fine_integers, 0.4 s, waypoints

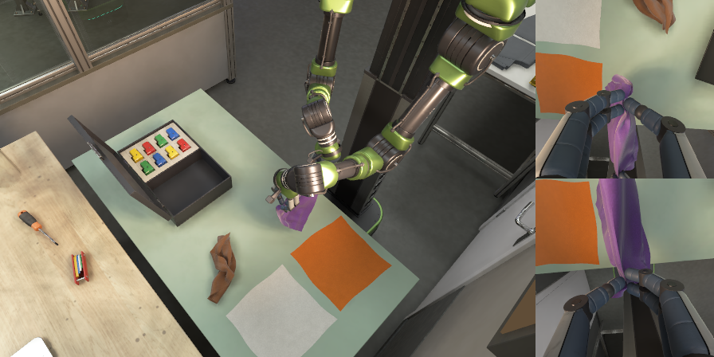R 387 75 1092, 0 0 -100, 0 -100 0, 0, tips 0 -8 144, 12 9 146, -12 8 146. L 576 80 1093, 0 -1 -100, 1 -100 1, 0, tips 0 8 144, 12 -8 145, -12 -7 146. Base. Camera 1015 444 2084, -39 -39 -83, -74 67 3
38696,7550,109202,31380,77,-28,0,0,-804,14387,1151,852,14570,-1151,848,14585,57562,8014,109327,31319,104,67,0,0,758,14368,1152,-833,14533,-1151,-727,14559,0,0,0

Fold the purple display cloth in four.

38714,7709,109482,31391,76,-37,0,0,-698,14362,1151,805,14508,-1152,757,14501,57526,8226,109649,31332,105,34,0,0,614,14263,1152,-787,14522,-1151,-684,14491,0,-2,1
